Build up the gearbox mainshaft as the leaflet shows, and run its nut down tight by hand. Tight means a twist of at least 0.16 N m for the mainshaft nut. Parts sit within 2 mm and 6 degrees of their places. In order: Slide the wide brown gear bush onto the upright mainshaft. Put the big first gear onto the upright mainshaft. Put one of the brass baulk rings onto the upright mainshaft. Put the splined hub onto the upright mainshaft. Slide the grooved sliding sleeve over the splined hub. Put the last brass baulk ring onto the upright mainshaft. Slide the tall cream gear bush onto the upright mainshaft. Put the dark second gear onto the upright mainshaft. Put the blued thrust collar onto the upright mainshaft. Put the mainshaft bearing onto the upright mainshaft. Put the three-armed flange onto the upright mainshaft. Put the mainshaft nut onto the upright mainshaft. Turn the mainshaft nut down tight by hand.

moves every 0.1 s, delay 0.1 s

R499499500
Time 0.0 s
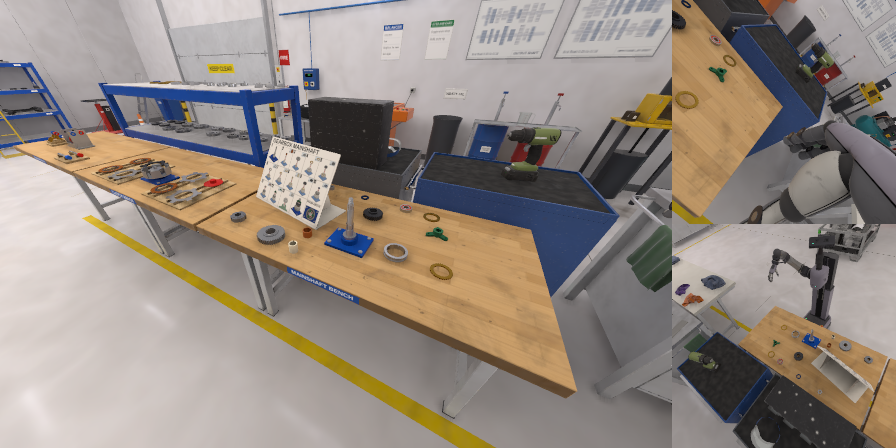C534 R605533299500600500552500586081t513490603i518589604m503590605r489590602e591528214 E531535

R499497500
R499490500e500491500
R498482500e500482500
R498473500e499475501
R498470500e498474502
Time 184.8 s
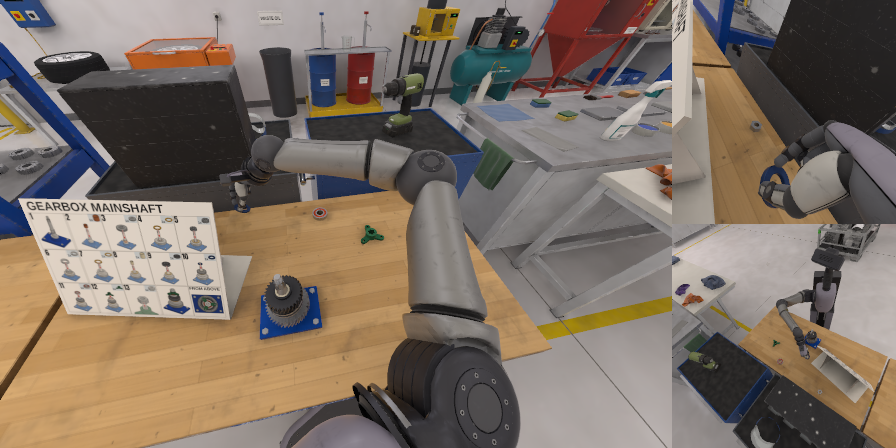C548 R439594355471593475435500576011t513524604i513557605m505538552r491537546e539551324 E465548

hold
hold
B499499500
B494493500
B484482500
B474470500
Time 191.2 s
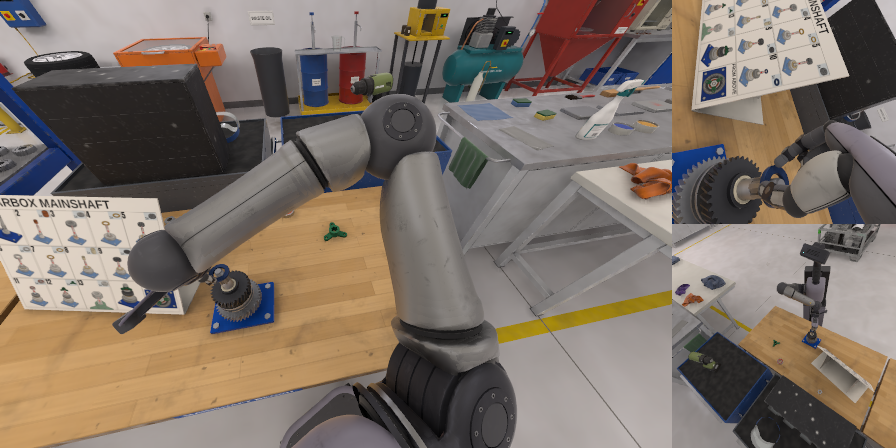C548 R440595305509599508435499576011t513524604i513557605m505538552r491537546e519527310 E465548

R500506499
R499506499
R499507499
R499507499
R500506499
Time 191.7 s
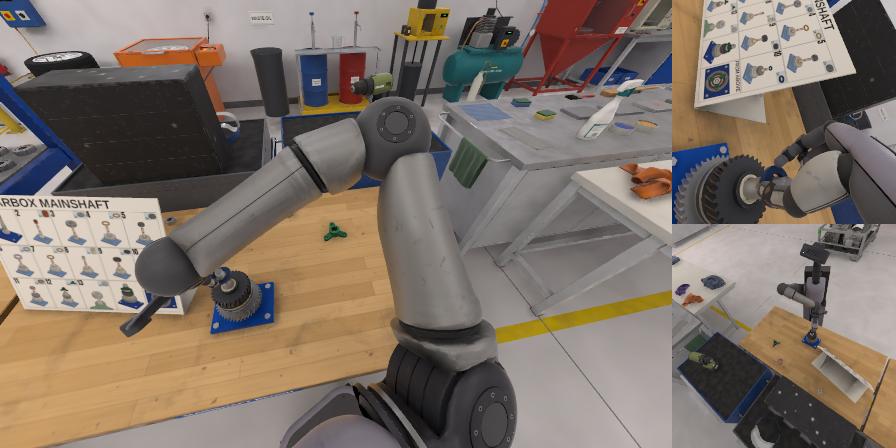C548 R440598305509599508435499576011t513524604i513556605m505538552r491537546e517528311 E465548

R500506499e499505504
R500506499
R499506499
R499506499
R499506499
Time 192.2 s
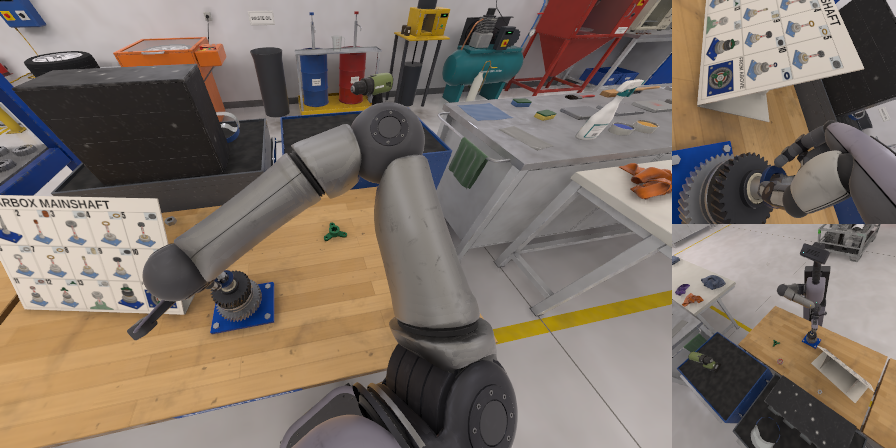C548 R440601305509599508435499576011t513524604i513556605m505538552r491537546e516530312 E465548

R500506499
R500498501t500512495i501494497r500500501
Rt499510496
hold
Rt500510497i501493498
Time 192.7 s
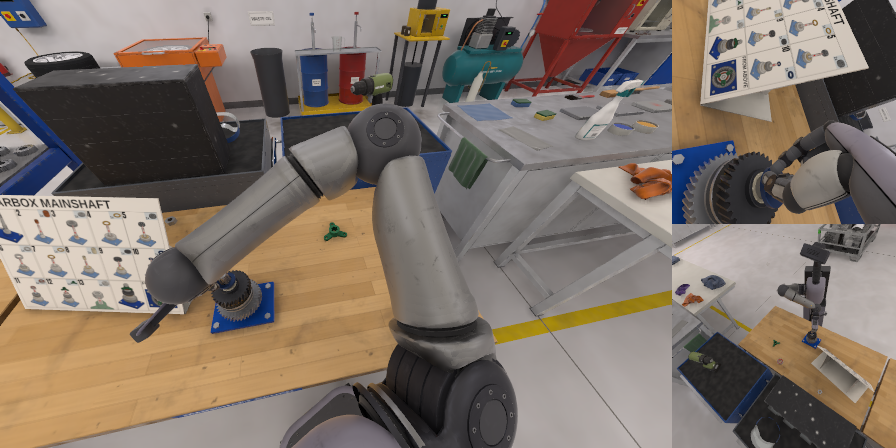C548 R440602305509599509435499576000t515535600i515544601m505538552r491537547e516530312 E465548

Rt500509497
Rt500509497i501492498
Rt499503500i499497500m500501499r500501498
Rt498493504i498508504m500499507r500498506
Rt498496503i498505503m500498511r500497509
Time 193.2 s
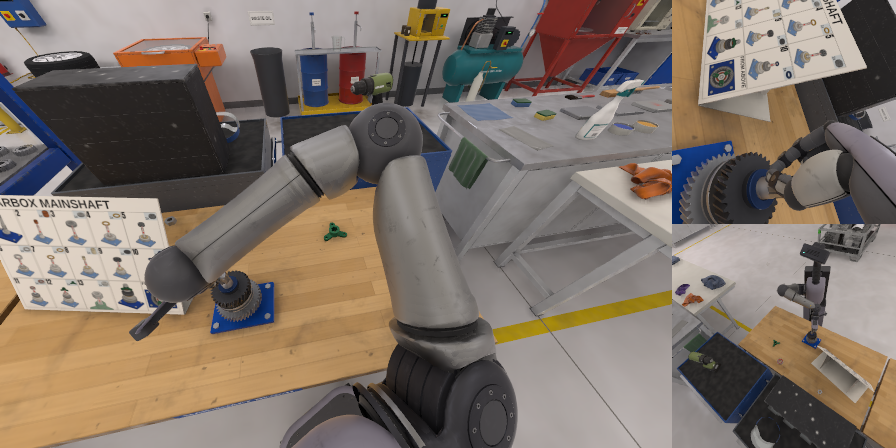C548 R440602305509599508435499576000t514535602i514546603m505538553r491536547e516530312 E465548

Rt499498502i500502502
Rt499502501i500497501m500500505
Rt500503500i501496500
Rt500497500i500501500
Rt500485500i499513499
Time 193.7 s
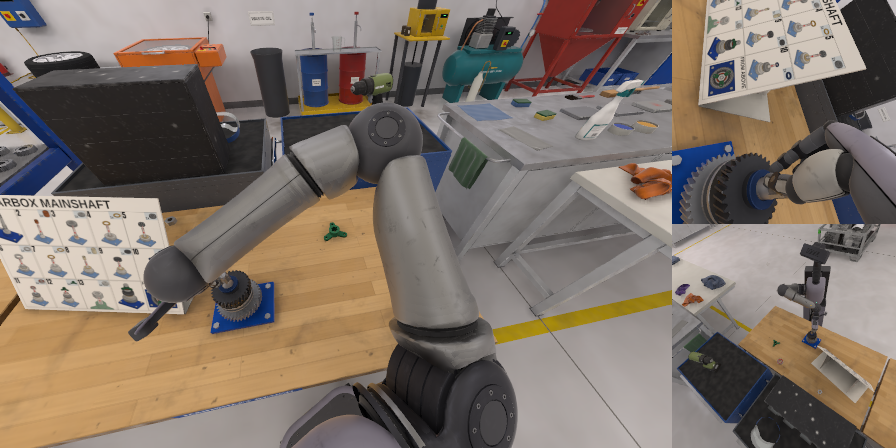C548 R440601305509599509435499576000t513534604i514547606m506536561r491534555e516530312 E465548

Rt500480500i499518500m499501502
Rt500484500
hold
Rm500500502
hold
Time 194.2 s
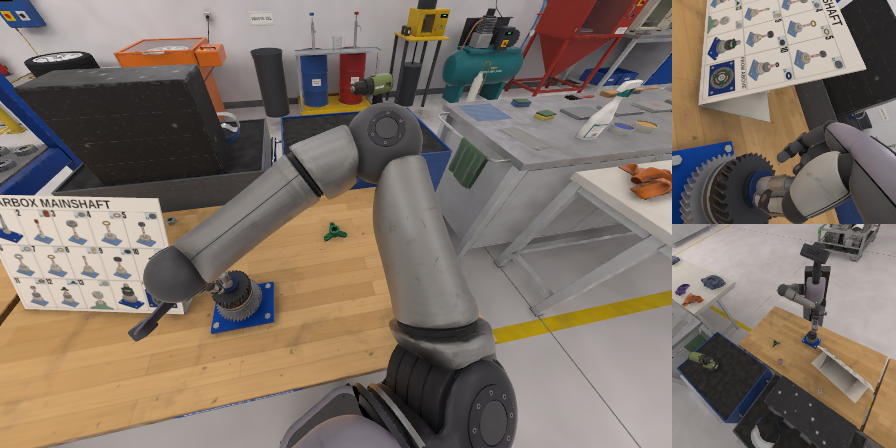C548 R440601305509599509435499576024t513514604i513565606m505536562r491534556e516529312 E465548

Rm500500503
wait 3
Rm500501502
hold
hold
R501493501
R501485502
R501477502
R500474500m500500499
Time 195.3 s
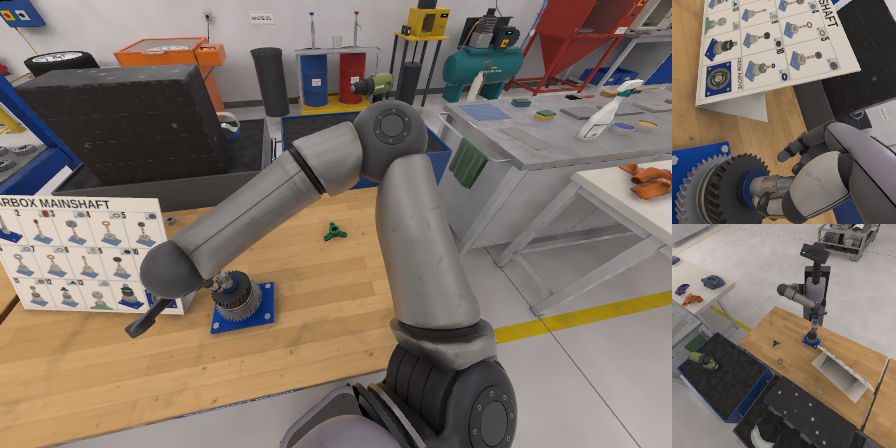C548 R440598305509599508435499576025t513514604i513565606m505537564r491534556e517529311 E465548

R500477499
R500482499
R500489499
hold
R499498499
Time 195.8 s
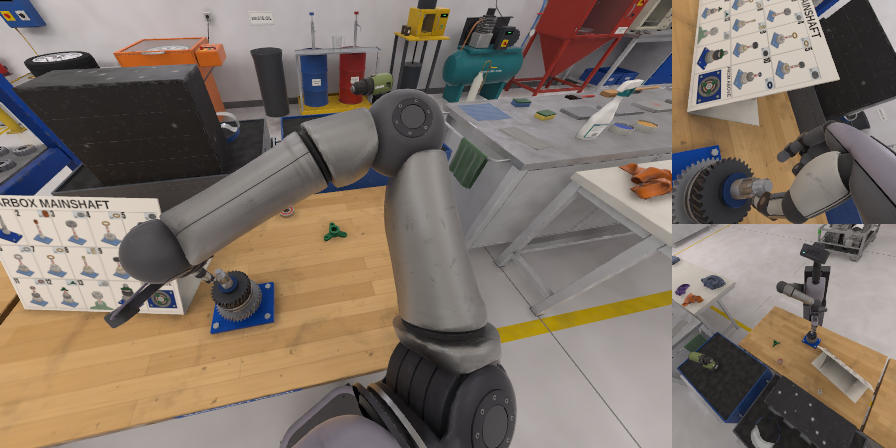C548 R440590305509599508435499576025t513514604i513565606m505537563r491534556e520525309 E465548

hold
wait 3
R500500499
R501500499
hold
R500500500
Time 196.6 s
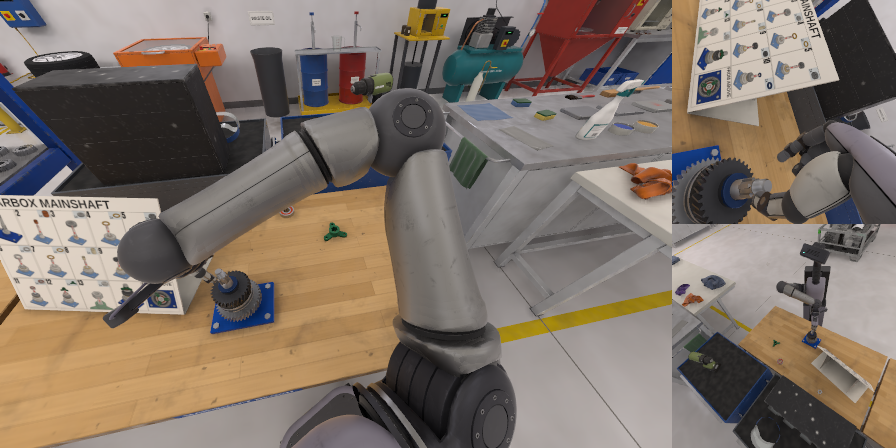C548 R440590305509599508435499576025t513514604i513565606m505537563r491534556e521525309 E465548

hold
hold
hold
Re500510508
Re500523517
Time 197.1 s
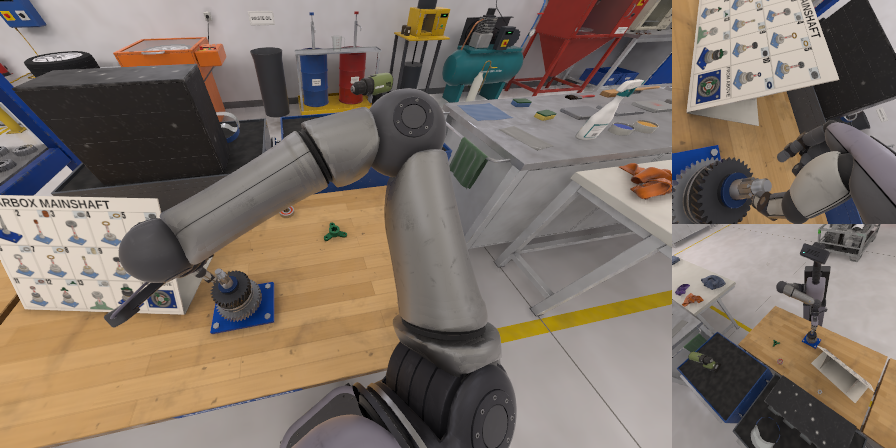C548 R440590306509599509435499576025t513514604i513565606m505537563r491534556e520526310 E465548

R500500499e499534524
Re497539524
Re496540522
Re495541519
Re493542516
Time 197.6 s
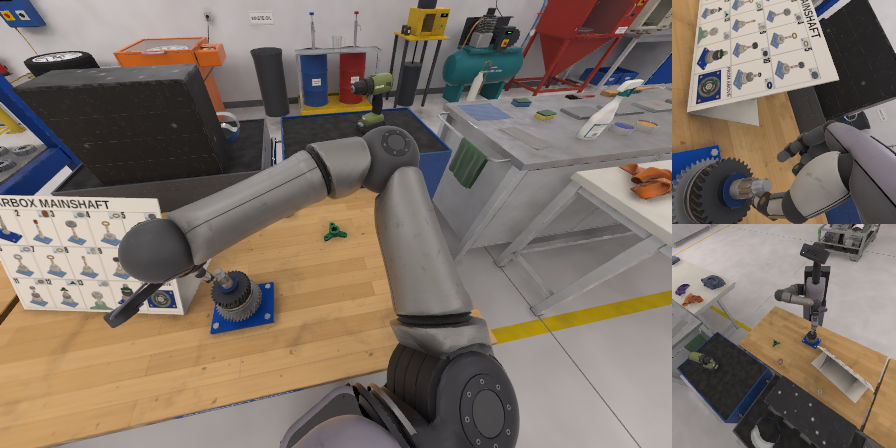C548 R440590305509599508435499576025t513514604i513565606m505537563r491534556e520539318 E465548

Re492543513
Re491543510
R500500499500500500500e491537506
hold
hold
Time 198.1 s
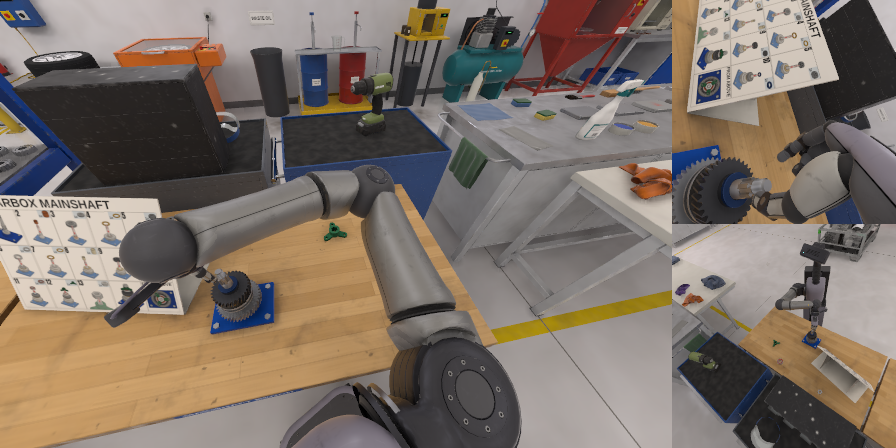C548 R440590305509599508435499576025t513514604i513565606m505537563r491534556e516558323 E465548

hold
R503491507499502501500e508491500
R506484518499504503500t500496500i500504500e518485501
R512487535497508505500t500488500i500512500
R516497548496511507500t500481500i500519499
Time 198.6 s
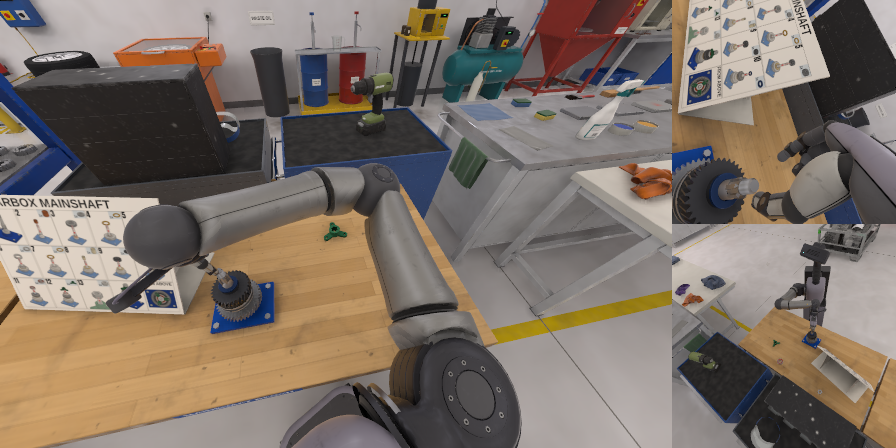C548 R442587310507600507438499578027t513512604i513567606m505537563r491534556e518557324 E465548

R518510557496512508500
R518518559496512508500e540521505
R517524558497511508500i500503500
R516526557497511507500t500499500
R515528556497511507500
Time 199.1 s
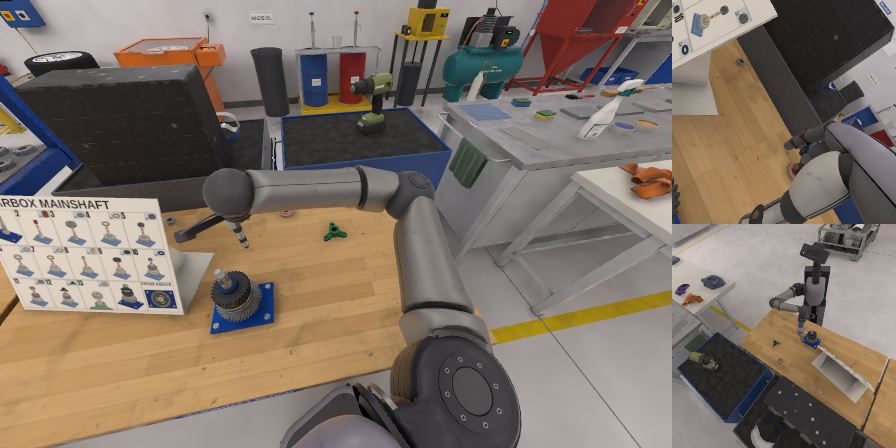C548 R449593335495600500453498588054t513494604i513585605m505537563r491534556e535562326 E465548

R515528556497511507500
R515529556497511507500e516518499
R515529556497510507500e513519498
R515529555497510507500
R515529555497510507500
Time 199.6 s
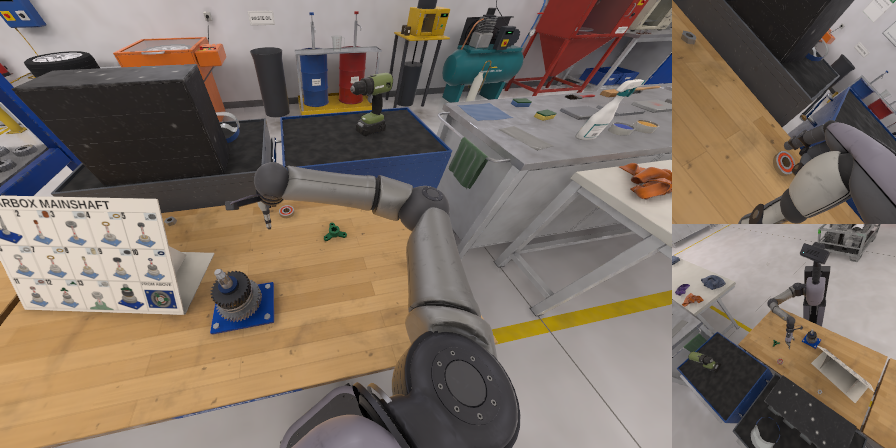C548 R456608363483599496469499595054t512494604i513585605m505537563r491534556e544572325 E465548

R515529555497511507500
R514529554497510506500
R513526549499507504500
R511523542500504503500
R508517532
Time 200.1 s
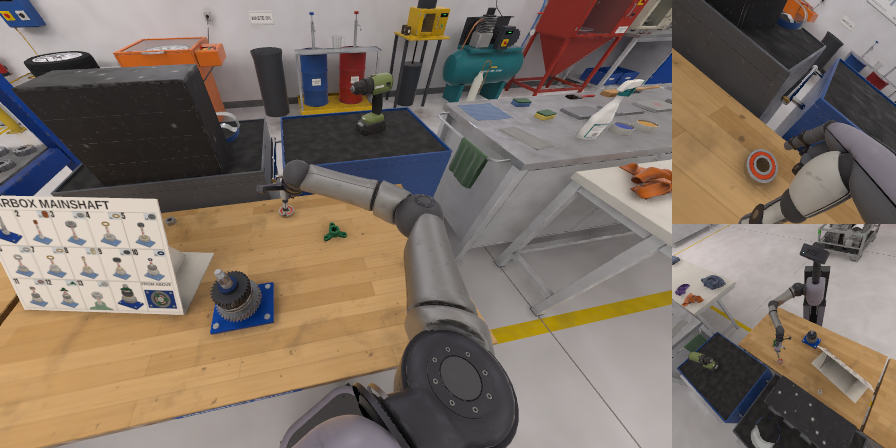C548 R461619384475597494481501598054t512494604i513585605m505537563r491534556e543575325 E465548

R506512522
R503506512
hold
hold
hold
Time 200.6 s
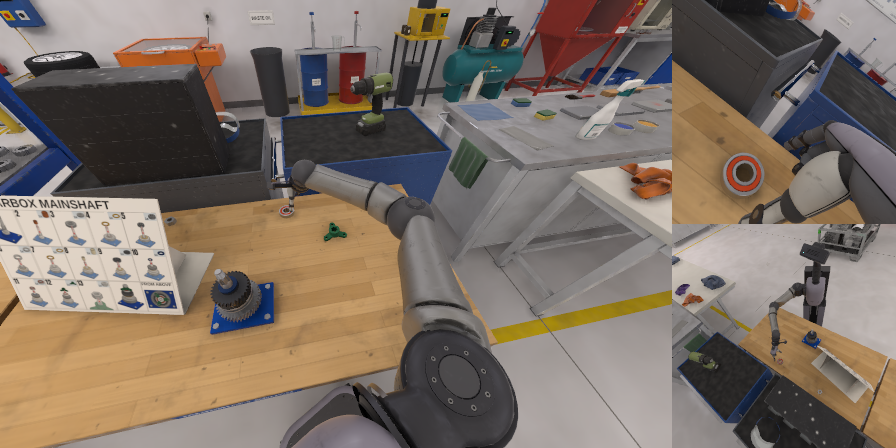C548 R464624393474596495482501598054t512494604i513585605m505537563r491534556e539577326 E465548

hold
hold
R499498498
R499497498
Re500502500
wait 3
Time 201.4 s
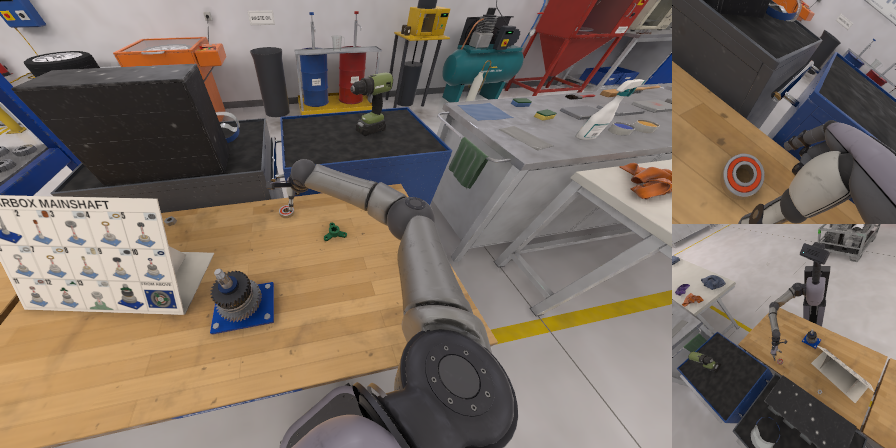C548 R463623392474596495482500598054t512494604i513585605m505537563r491534556e539577326 E465548

hold
Rt500499500i501501500m500500503
Rt500498500i503502500m499504519
Rt500497499i506503499m499524536
Rt500496499i506503499m500544537
Ri503503499m502547524
Ri502504499m500532507
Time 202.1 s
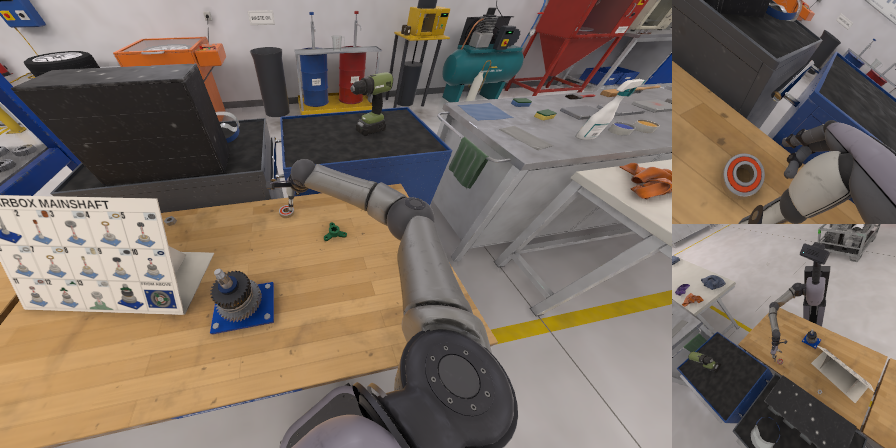C548 R463623392474596495482501598072t512491604i519585605m505565602r491534556e539578326 E465548

Rm500516500
hold
R499500499t500504501i500495501m500495500
R493506501t500505501i500495501m500494500
R486514503500500499500t500508501i500494501
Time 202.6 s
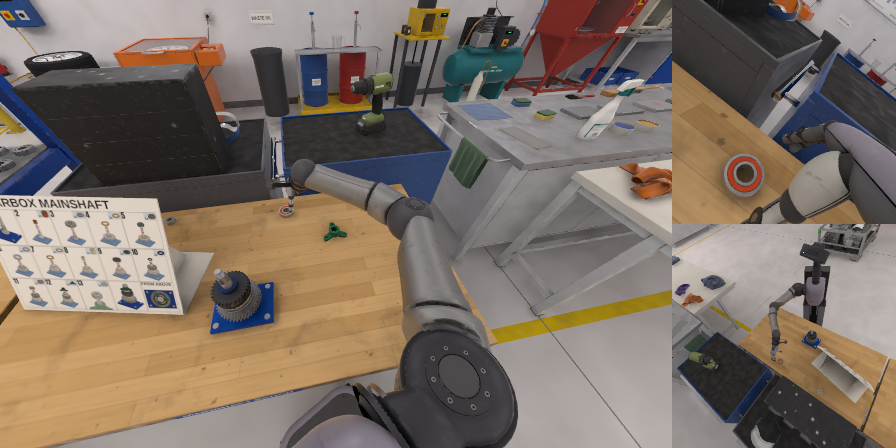C548 R463623392474596495482500598081t512490603i520588605m505588605r491534556e539578326 E465548

R483522503t500507500i500495500m500496500
R485526503t500506501i500498500
R491525502501500500500t501516501i500492501m500490500r500500498
R496520500t500501500i500499500m500499500r501500500
R499516499t500497499r500500501
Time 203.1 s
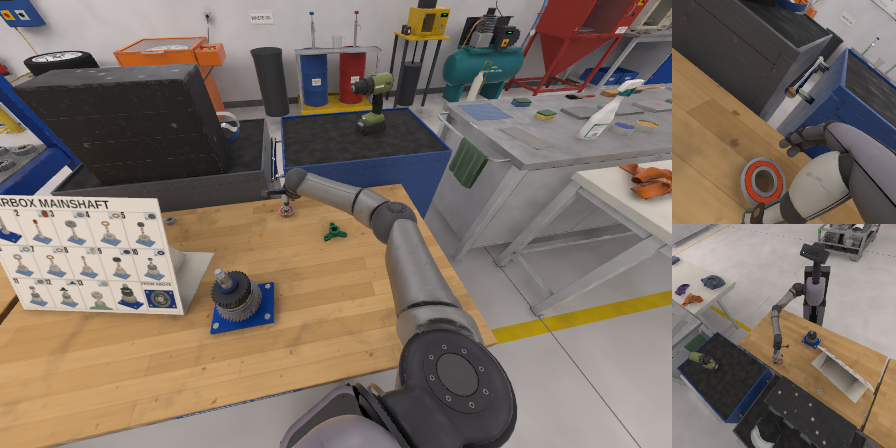C548 R458633394475597495482501598066t513502605i520580606m505579605r491534555e531581325 E465548

R500513498r500500501e499508498
R500509499e499508498
hold
hold
Rt500506500i500497499m500495500
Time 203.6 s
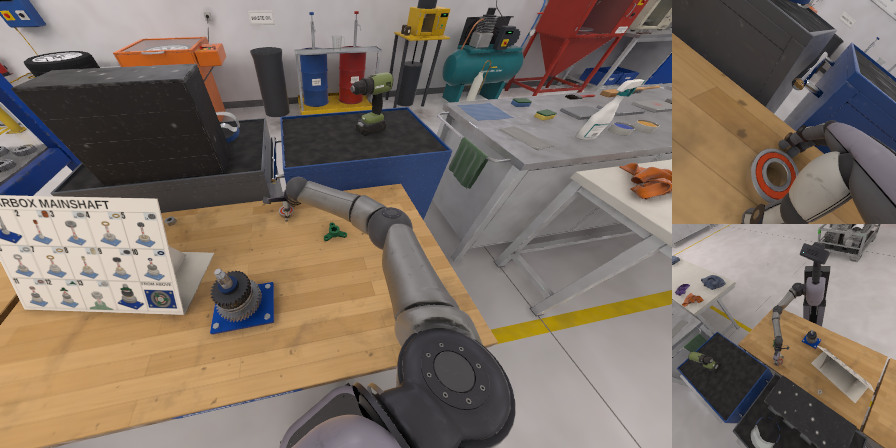C548 R457638394475597495482500598068t513499604i520579606m505579605r492534556e530584325 E465548

Rt500507500i500496499
Rt500507500i500496500
Rt500506500i500494500m500495500
Rt500506500i500493500m500495500
Rt500506500m500495500
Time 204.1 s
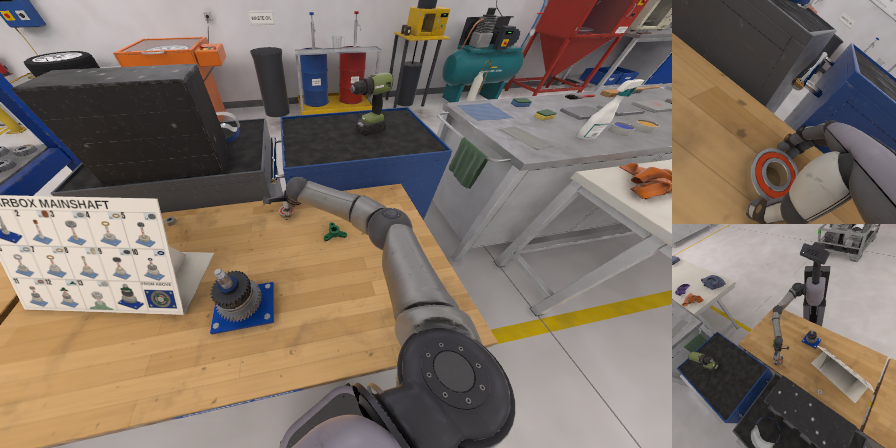C548 R458638394475597496482500598055t513507604i520573605m505575605r492534556e530584325 E465548

Rt500505500i500495500m500495500
Rt500499500i500499500m500495500
Rt500499500
Rt500501500m500500501
Rt501516499i500493500m500495500r500500499
Rt502529495i499486499m499488498r500500497
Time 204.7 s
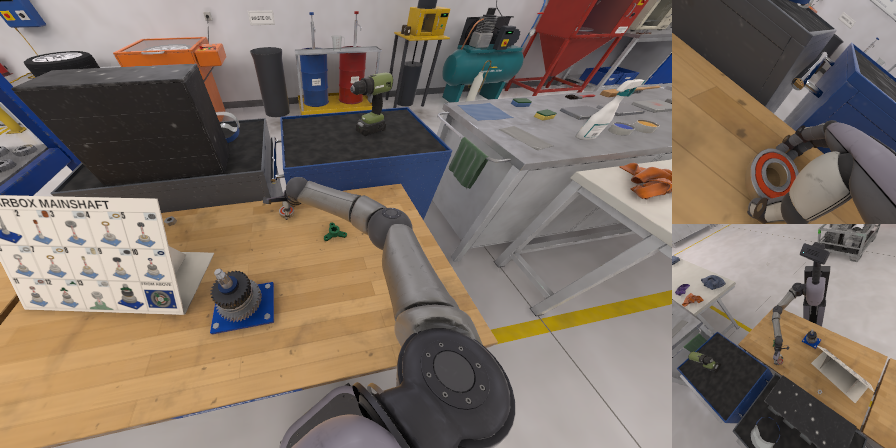C548 R458638394475597496482500598049t513509604i520570605m506571605r492534555e530584325 E465548

Rt503537490i499481498m499483496
Ri498481497m499482496
Rt503535489i498479496m500481495r500500498
Rr500500498
Rr500500498
hold
R500498499r500500498
R499489499
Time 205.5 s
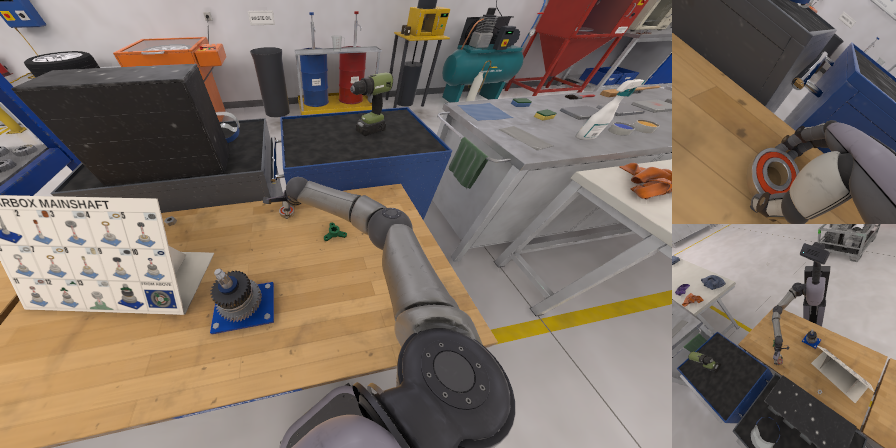C548 R458638394475597495482500598045t513512605i520569605m505570605r492534551e530584325 E465548

R499477498
R498463494r500501498
R498454486500499500500
R497450473500497500500e519483502
R495450461500495500500
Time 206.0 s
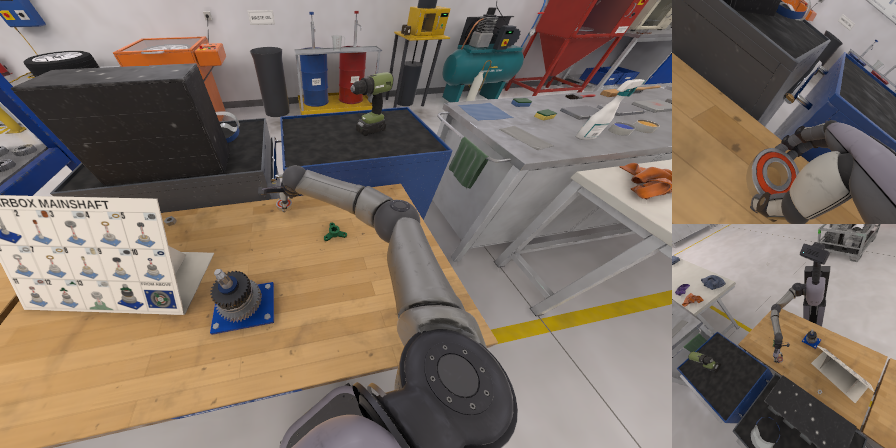C548 R457626391475597495482500598045t512512605i520569605m505570605r492535548e533579326 E465548

R493454452500494500500r500501499
R492457447500494500500
R492460444500494500500
R492462442500494500500
R491464441500494500500e508490499
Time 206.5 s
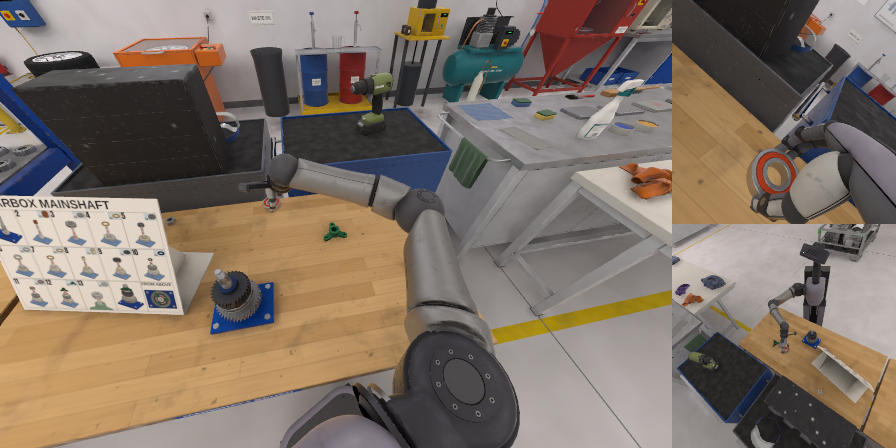C548 R454607370475597493473500596045t512512605i520569605m505570605r492536547e542572325 E465548

R491465440500494500500
R491466439500495500500
R490468439500495500500
R490470438499494500500
R489472437499494500500e486487501
